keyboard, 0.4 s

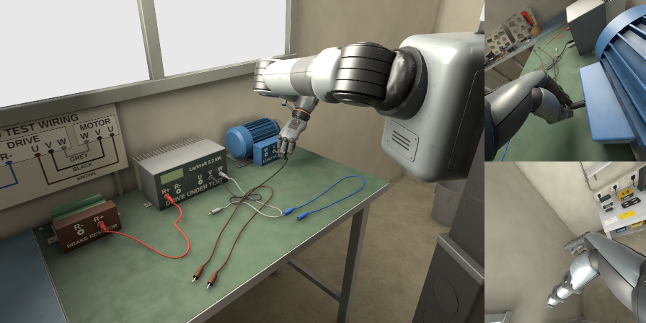R 687 1 1030, -62 39 68, 78 32 54, 96, tips 17 -13 122, 29 106 123, 6 107 125, -18 107 121. L 133 516 1056, -13 99 9, 52 -1 85, 4, tips 16 -34 124, 24 -53 126, 6 -55 126, -13 -40 67. Base. Camera 566, -2 46 89, 100 3 0

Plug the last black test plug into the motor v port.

L> a4 r1 w6 x4 thumb 2 -21 -8 index 0 10 -4 middle 0 8 -5 ring 0 0 -2
